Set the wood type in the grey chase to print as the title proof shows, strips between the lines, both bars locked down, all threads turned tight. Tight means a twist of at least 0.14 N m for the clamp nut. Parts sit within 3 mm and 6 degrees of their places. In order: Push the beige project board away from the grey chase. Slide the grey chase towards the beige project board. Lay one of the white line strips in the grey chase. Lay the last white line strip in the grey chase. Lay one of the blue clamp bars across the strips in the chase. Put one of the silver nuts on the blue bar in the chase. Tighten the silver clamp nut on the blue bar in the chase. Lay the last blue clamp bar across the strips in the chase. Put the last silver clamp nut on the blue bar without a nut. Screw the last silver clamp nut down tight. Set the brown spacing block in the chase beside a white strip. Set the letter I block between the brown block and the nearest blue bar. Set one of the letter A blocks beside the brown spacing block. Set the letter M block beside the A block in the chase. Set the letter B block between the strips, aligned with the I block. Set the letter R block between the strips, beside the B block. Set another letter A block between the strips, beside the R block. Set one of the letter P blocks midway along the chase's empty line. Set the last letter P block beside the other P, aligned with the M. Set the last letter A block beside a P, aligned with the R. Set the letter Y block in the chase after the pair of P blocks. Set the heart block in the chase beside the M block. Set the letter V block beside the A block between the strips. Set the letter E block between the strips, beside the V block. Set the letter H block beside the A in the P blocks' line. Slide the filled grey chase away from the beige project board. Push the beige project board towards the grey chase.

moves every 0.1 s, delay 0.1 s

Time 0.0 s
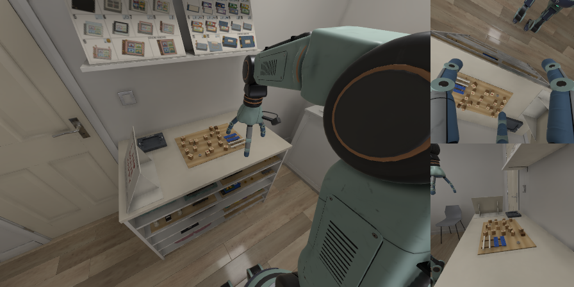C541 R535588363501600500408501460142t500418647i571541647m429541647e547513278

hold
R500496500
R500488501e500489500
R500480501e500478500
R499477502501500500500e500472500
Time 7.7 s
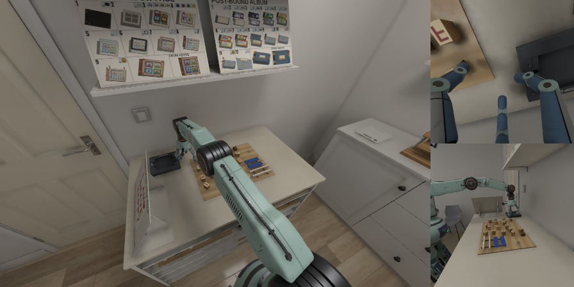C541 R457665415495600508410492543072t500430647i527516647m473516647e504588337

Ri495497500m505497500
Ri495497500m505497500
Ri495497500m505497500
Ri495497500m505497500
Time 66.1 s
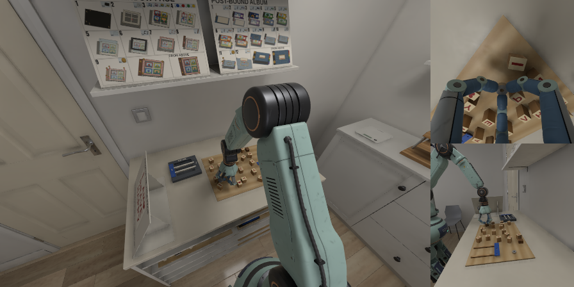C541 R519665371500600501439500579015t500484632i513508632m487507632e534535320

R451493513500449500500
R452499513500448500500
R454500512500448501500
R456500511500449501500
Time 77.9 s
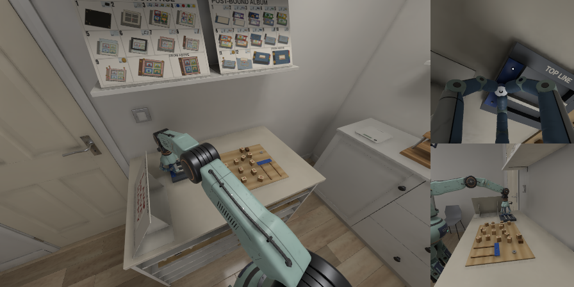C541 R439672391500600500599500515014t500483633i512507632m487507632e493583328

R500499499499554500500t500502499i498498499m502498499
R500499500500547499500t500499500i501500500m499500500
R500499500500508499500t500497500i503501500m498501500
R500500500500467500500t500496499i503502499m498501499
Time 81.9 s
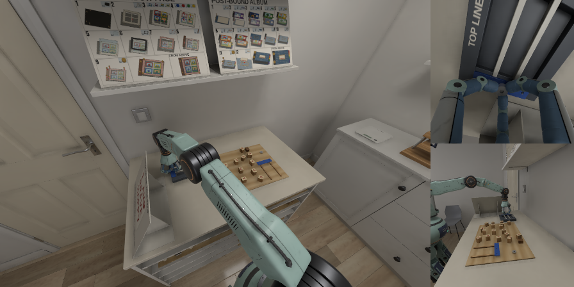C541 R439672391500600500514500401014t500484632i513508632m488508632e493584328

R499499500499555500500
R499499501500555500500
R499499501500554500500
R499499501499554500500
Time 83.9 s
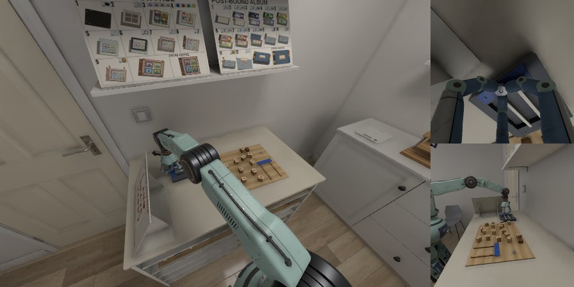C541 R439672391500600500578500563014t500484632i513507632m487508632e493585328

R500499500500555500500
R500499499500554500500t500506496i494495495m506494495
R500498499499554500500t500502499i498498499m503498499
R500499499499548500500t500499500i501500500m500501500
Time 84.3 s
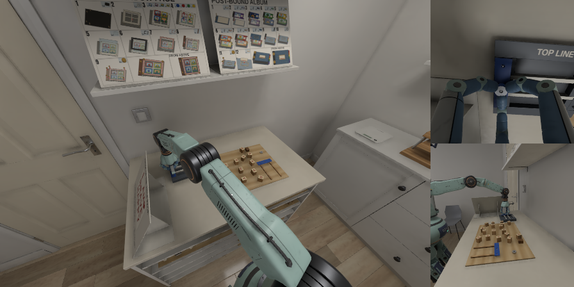C541 R439672391500600500597500475015t500483633i513507632m487507632e493584328

R500499500500509500500t500497500i503502500m498502500
R500499500500467500500t500496499m497501499
R500500500500448500500
R500501501501445500500t500499500i502501500m498501500
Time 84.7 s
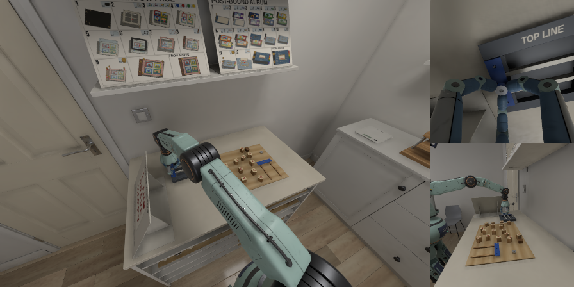C541 R439671391500600500596500471020t500481633i515508633m485509633e493584328

R500501501501445500500
R500500500500445500500
R500500500500445500500i501501500
R500500501500446500500
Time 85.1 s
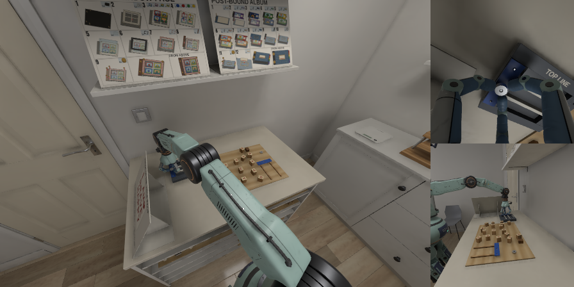C541 R439671391500600500580500560023t500480633i517509633m483510633e493584328

R499500501500446501500
R499500501500446501500
R500499500501446500500
R500500500501445500500
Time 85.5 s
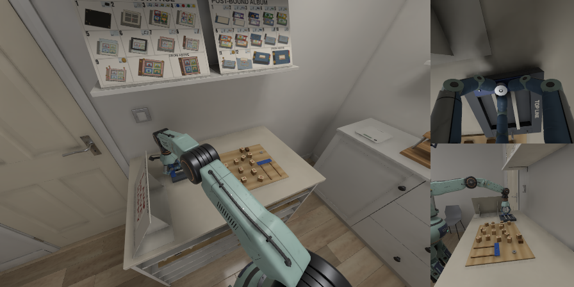C541 R439671392500600500520500598024t500480633i517510633m483510633e493585328

R499500500500445500500
R499500500500446500500
R499500500500446501500
R500500499500445500500
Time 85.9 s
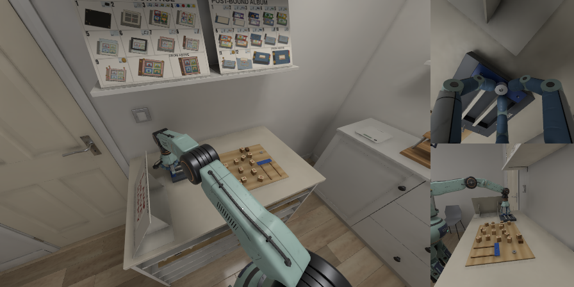C541 R439671391500600500441500581024t500480633i517510633m483510633e493585328

R500500499501446500500
R499500499501446500500
R500500500500446500500
R500500499500445500500
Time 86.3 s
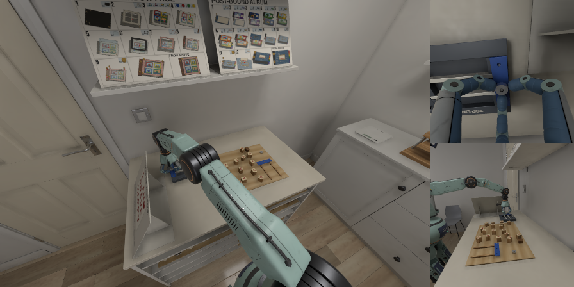C541 R438671391500600500400500510024t500480633i517510633m483510633e493585328

R500500499500444500500
R500499499501445500500
R501500500501446501500
R501500500500445501500
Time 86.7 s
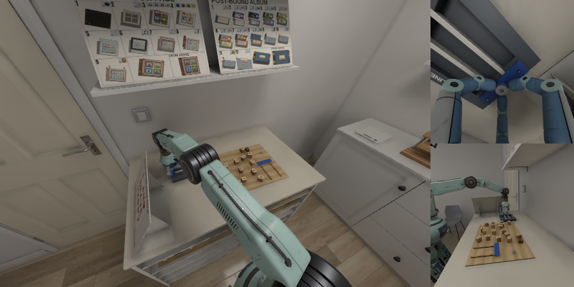C541 R439671391500600500426500433024t500480633i517510633m483510633e493584328

R501500500500445500500
R500500500501446500500t500505500i496497500m504497500
R500500500501446500500
R501500500500449500500t500505500i496497500m505497500
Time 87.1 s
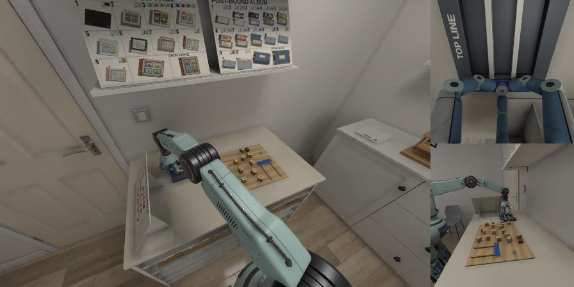C541 R439671391500600500500500400023t500480633i517510633m483510633e493584328

R501500500500469500500t500499500i499500500m501500500
R500500500500490500500t500502498i496498497m505498497
R500500500500498500500t500505496i492495494m509496493
Rm508496494
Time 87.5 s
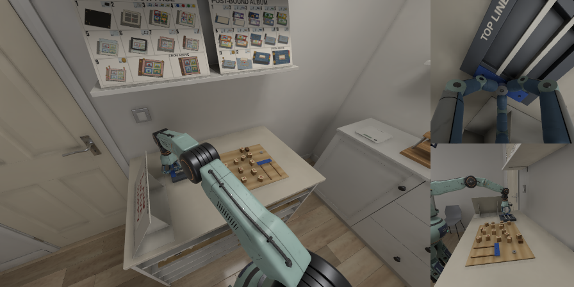C541 R439671391500600500547500412018t500483633i514509633m486508633e493584328

Ri494496496
hold
hold
Ri494496496
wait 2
R500499500500523500500
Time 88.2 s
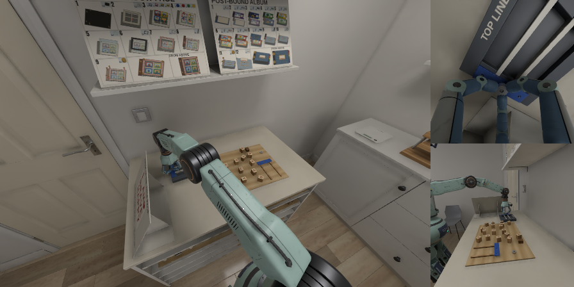C541 R439671391500600500548500412015t500484632i513508632m487507632e493584328

R499499500500547500500
R499499500500554500500t500505497i494495495m507495495
R500499500499555500500t500506497i492495495m507494495
R500499501499554500500t500507496i491495493m508493493
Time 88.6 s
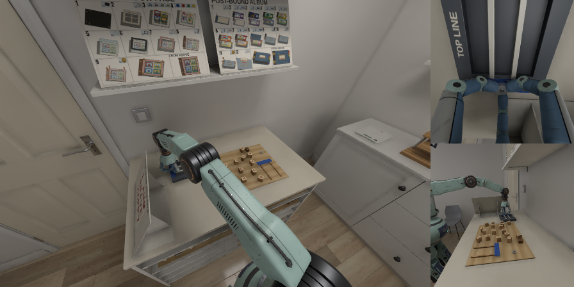C541 R439671391500600500484500401015t500484632i514507632m488508632e493583328

R500499501499555499500i490495493
R499499501500554499500m508492493
R499499501500555500500
R500499501500555500500
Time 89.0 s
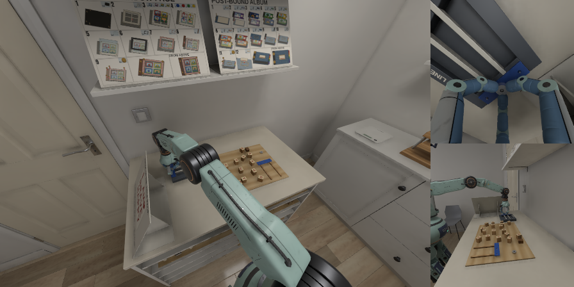C541 R439671391500600500411500455015t500484632i514507632m488508632e493584328

R500499501499555500500
R500499501499556500500
R500499501500554500500
R500499501500554500500
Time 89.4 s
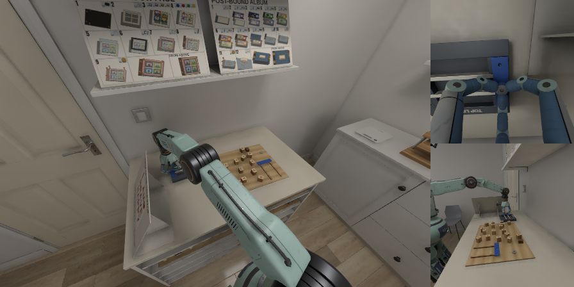C541 R439671391500600500403500526015t500484632i514507632m488508632e493585328

R500499501500555500500
R500499501500554500500
R500499501499555500500
R500499501499555500500
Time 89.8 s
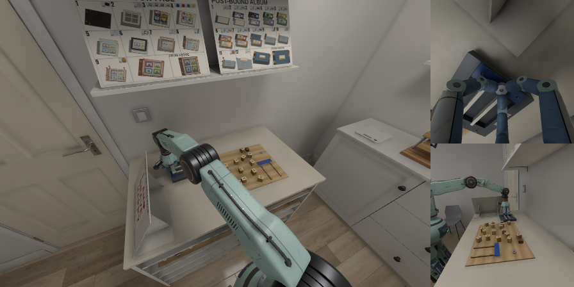C541 R439671391500600500455500589015t500483632i513507632m487507632e493585328

R501499501500554500500
R501499501500555500500
R501499501500555500500
R500499500500555500500
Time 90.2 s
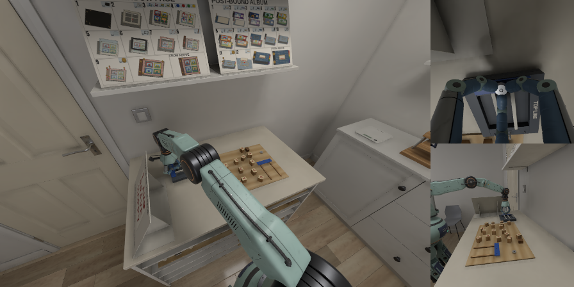C541 R439671391500600500535500594015t500483632i513507632m487507632e493585328

R500499500500556500500
R500499500499555500500
R500499500499555500500t500508495i492495494m508493493
R500499500500554499500
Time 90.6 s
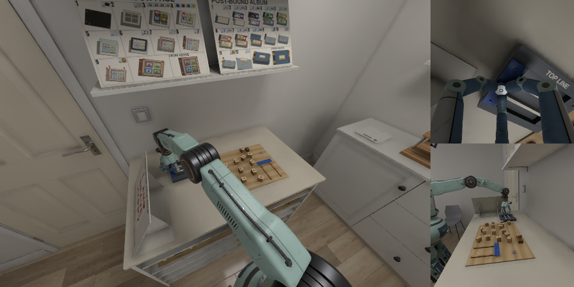C541 R439671391500600500597500526015t500483632i512507632m486507632e493584328

R500499500500554499500t500506496i494496496m507494495
R500499500500555500500t500502499i498498499m503498499
R500499500500548500500t500499500i501500500m499500500
R500499500500508500500t500496500i503501500m497501500
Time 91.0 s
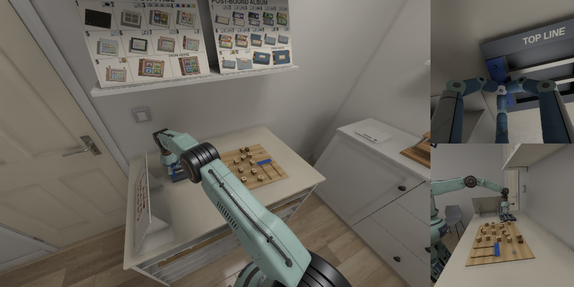C541 R439671391500600500590500456015t500483632i512507632m486508633e493584328

R500500500500466500500i503502500m498501499
R500501500500449500500
R500501500500446500500i502501500m499501499
R500500501500446500500i502501500m499501500
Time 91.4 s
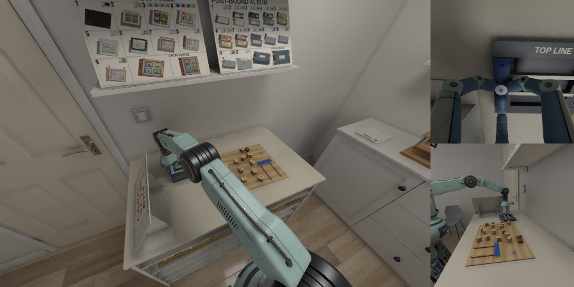C541 R439671391500600500600500501022t500480632i515509632m484509633e493583328

R500500501500445500500
R500500501500445500500t500501500
R499500501500446500500
R499500500501446501500
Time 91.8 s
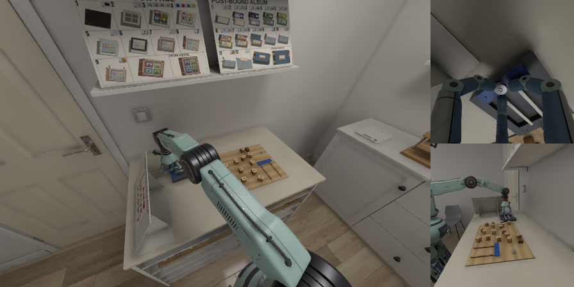C541 R439671392500600500566500575023t500480632i517510632m483509633e493585328

R500500500500445501500
R500499500500445500500
R499500500501446500500
R499500500501446500500i500500501
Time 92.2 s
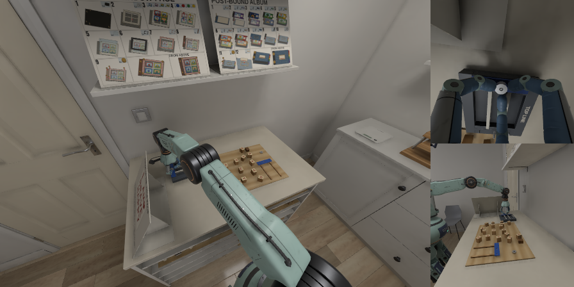C541 R439671391500600500489500599023t500480632i517510632m483509633e493585328

R499500500500445500500
R499500500500445500500
R500500500500446500500
R500500499500446500500
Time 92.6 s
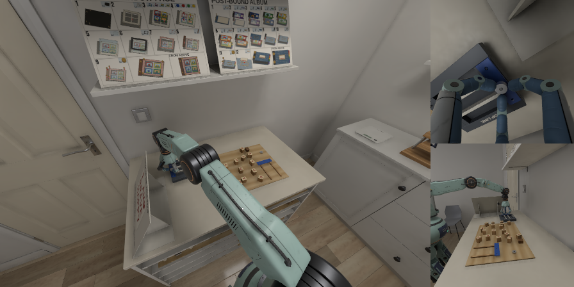C541 R439671392500600500413500549023t500480632i517510633m483509633e493585328

R500500499500446500500
R500500499500446500500
R500500499501445501500
R500500499501445501500
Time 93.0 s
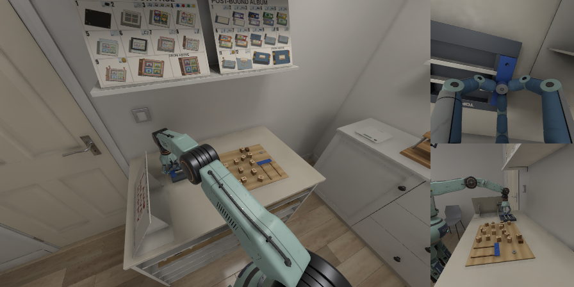C541 R439671391500600500402500479023t500480632i517510633m483509633e493585328

R500499500501446500500
R501500500500445500500
R501500500500446500500
R501500500501446500500
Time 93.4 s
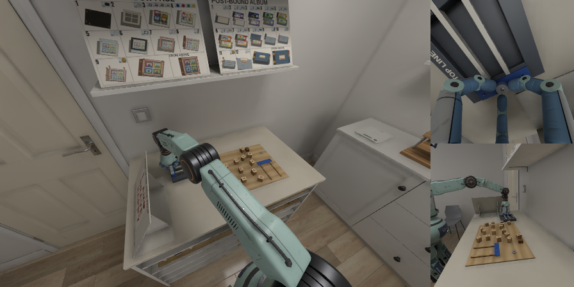C541 R439671391500600500451500413023t500480632i517510633m483509633e493584328

R500500499501446500500t500505501i495497500m504498500
R500500500500446500500
R501500500500449500500m505498500
R501501500500469500500t500499500i499500500m502499500
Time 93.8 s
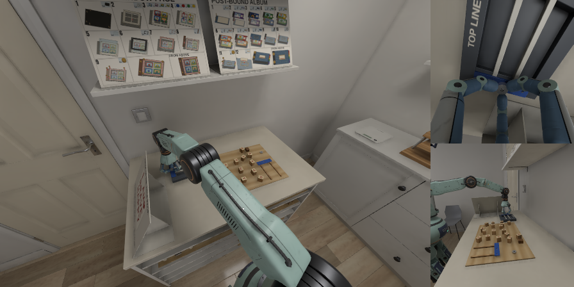C541 R439671391500600500530499405017t500484633i514508633m485508633e493584328

R500501500500489500500t500503497i496497496m504498497
Rt500506495i493494494m508496494
Rt500508494i490493492m510495492
Rt500505497i494495496m507496496
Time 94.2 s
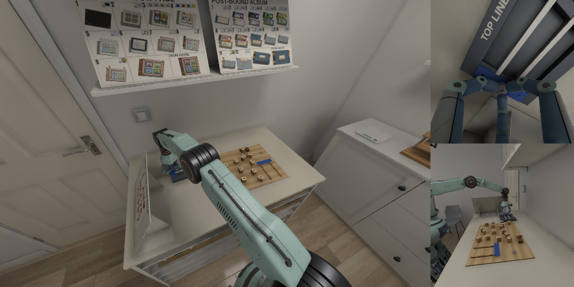C541 R439671391500600500547499412015t500484632i513508632m487508632e493584328

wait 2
R500501500
hold
Rt500506497i493494495m507496495
Ri492494494m508495494
Rt500507496i491493494m509494494
R500501500500510500500t500511493i486490489m514492489
R500501500500528500500t500512492i485489487m516491487
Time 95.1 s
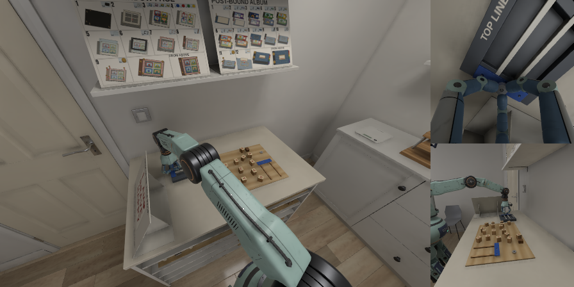C541 R439671391500600500545500411015t500484632i513508632m487508632e493584328

R499501501500541500500t500513492i484490487m516490487
R499501501500545500500
R499501501500545500500m515489487
R499501501499545500500
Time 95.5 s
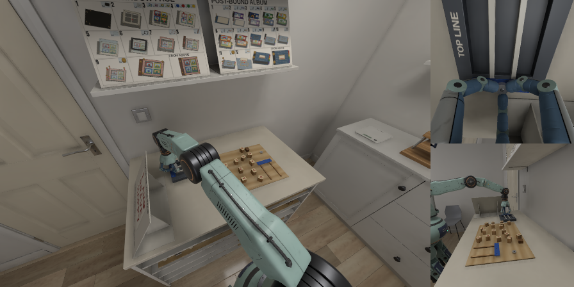C541 R439671391500600500477500403015t500485632i513508632m487508632e493584328

R499501501499546500500
R499501501500546500500
R499501501500545500500
R499501501499545500500
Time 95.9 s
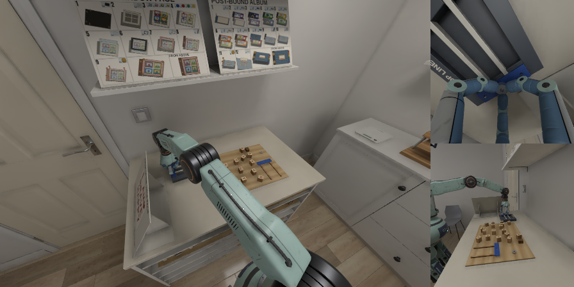C541 R439671391500600500426500433015t500485632i513507632m487508632e493584328

R499501501499546500500
R499501501500545500500
R499501502500545500500
R499501502499545500500
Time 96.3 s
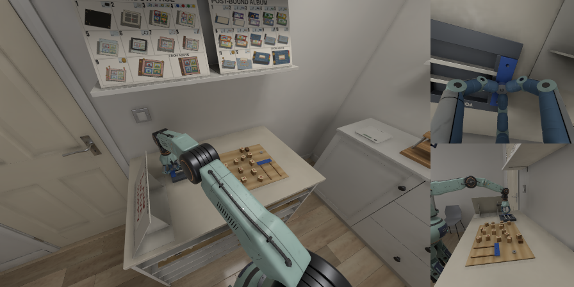C541 R439671391500600500400500496015t500484632i513507632m487508632e493584328

R499501502499546500500
R500501502500545500500
R500501502500545500500
R500501502500545500500
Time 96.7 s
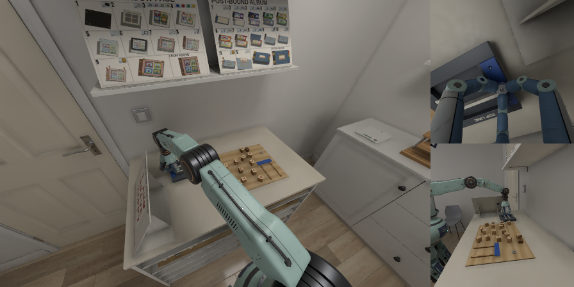C541 R439671391500600500420500561015t500484632i513507632m487508632e493585328

R500501502500545500500
R500501502500545500500
R500501502500545500500
R500501502500546500500m514488487
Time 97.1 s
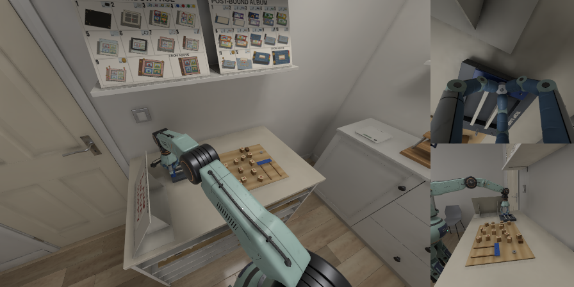C541 R439671391500600500478500598014t500484632i513507632m487508632e493585328

R500501501500545500500
R501501501500545500500
R501501501500546500500
R500501501500546500500
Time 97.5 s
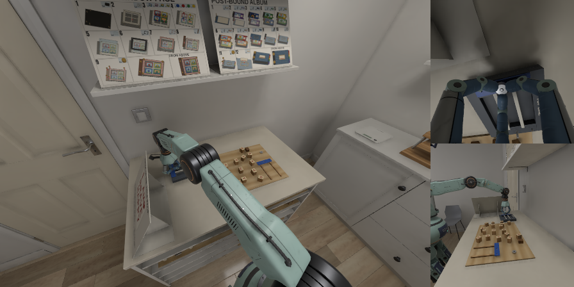C541 R439671391500600500553500585015t500484632i514507632m488508632e493585328

R500501501500545500500
R500501501500545500500
R500501501500492500500t500513491i482493487m512485487
hold
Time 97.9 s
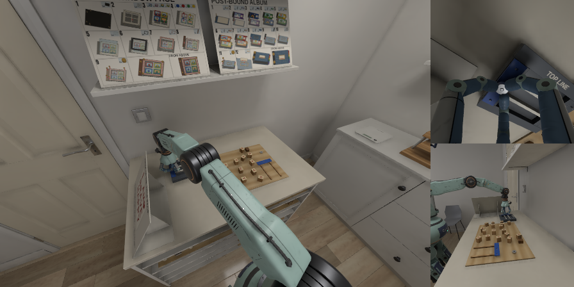C541 R439671391500600500586500550015t500484633i514505632m489510632e493584328

R500501500
hold
hold
R500501499500508500500t500514490i483492487m515486486
R500501499500515500500
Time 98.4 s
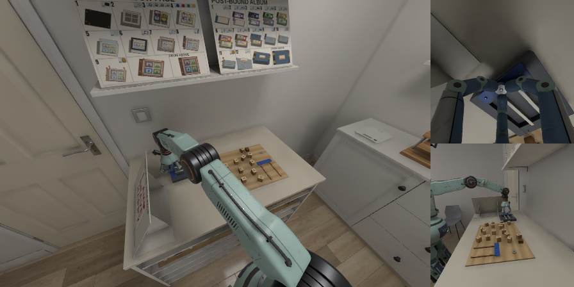C541 R439671391500600500574500568015t500484633i513506632m487508632e493584328

R500501499500517500500t500515489i482492486m515485485
R500502499500517500500
R500502500500511499500i480493485m513484485
hold
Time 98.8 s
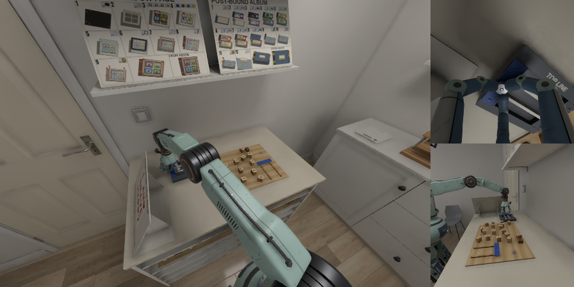C541 R439671391500600500588500547015t500484633i515505632m489509632e493584328

R499502500500501500500
Ri479494485m512483485
hold
hold
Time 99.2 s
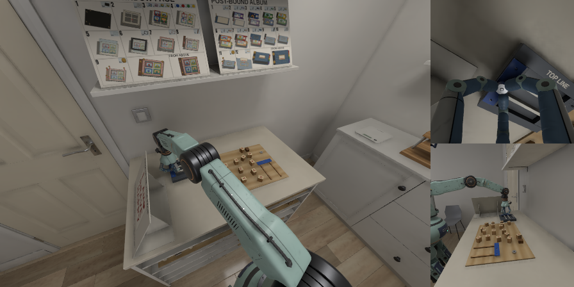C541 R439671391500600500588500547015t500484633i515505632m489509632e493584328

R500500500500500500500
Ri479495485m512482485
hold
hold
R499501500500492500500t500510494i487496492m509491492
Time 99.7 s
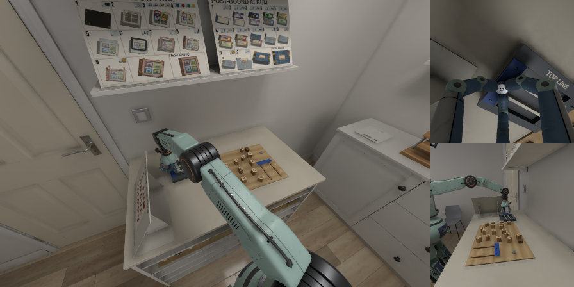C541 R439671391500600500588500547015t500484633i514505633m488509632e493583328

R499502500500484500500t500502499i497499499m502498499
R499502500500489499500t500498500i502500500m499501500
R500502500500496499500t500496500i504501500m498503500
Rt500492501i508504500m494504500
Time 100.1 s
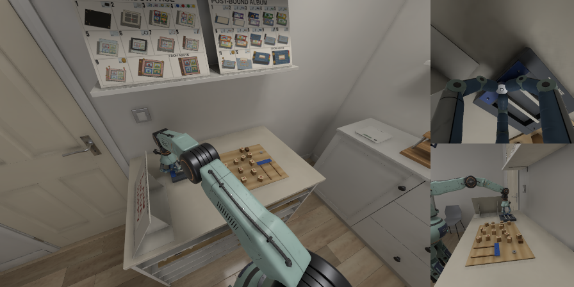C541 R439671391501600500580499560016t500483633i515506633m487509632e493584328

Rt500492500i507505500m492504500
Rt500496500i504505500m494502501
Rt500500499i500503500m497500501
R500499500t500497500i503504500m495502501
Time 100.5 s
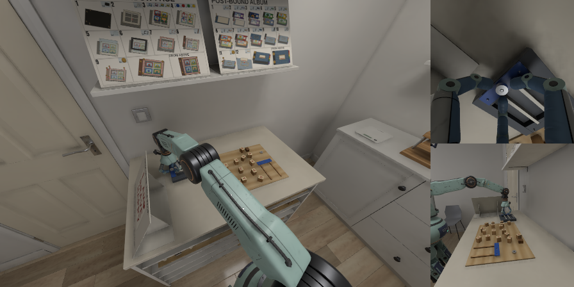C541 R439672391501600500580499561032t500475633i521511633m480512632e493584328

R500495500t500493500i506504500m493504500
R503489500500499500500
R516481502500496500500
R531477504500493500500i502501500m498501500
